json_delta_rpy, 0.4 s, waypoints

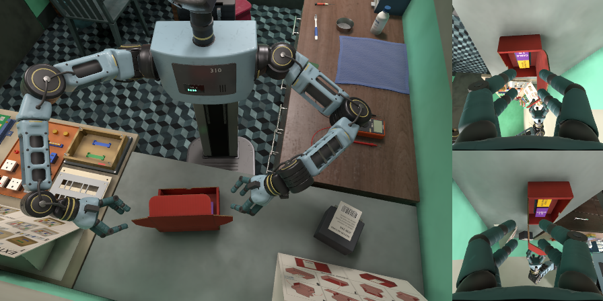R 538 -238 1007, -4 67 -74, -100 -6 0, 35, tips 18 -26 131, 19 25 131, -19 25 131, -19 -25 131. L 470 111 1003, 3 -64 -77, 100 1 4, 34, tips 18 25 131, 19 -25 131, -19 -25 131, -19 25 131. Base. Camera 748 104 1834, -47 -4 -88, -3 100 -3

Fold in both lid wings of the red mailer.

{"right": {"position": {"x": 2.7, "y": -1.0, "z": -1.9}, "rotation": {"roll": -0.1, "pitch": -0.1, "yaw": 0.0}, "thumb": {"thumb_x": 0.0, "thumb_y": -0.2, "thumb_z": 0.0}, "index": {"index_x": 0.0, "index_y": 0.9, "index_z": -0.2}, "middle": {"middle_x": 0.0, "middle_y": 0.1, "middle_z": -0.1}, "ring": {"ring_x": 0.0, "ring_y": 0.1, "ring_z": -0.1}}, "left": {"position": {"x": 46.0, "y": 4.2, "z": 1.8}, "rotation": {"roll": -1.8, "pitch": 1.7, "yaw": 2.5}, "grip": 0.30, "thumb": {"thumb_x": 0.0, "thumb_y": 0.0, "thumb_z": -1.2}, "index": {"index_x": 0.0, "index_y": 0.1, "index_z": 0.1}, "middle": {"middle_x": 0.0, "middle_y": 0.4, "middle_z": -0.4}, "ring": {"ring_x": 0.0, "ring_y": 0.4, "ring_z": -0.4}}, "base": {"forward": -0.1, "left": -0.2, "turn_left": -0.1}}
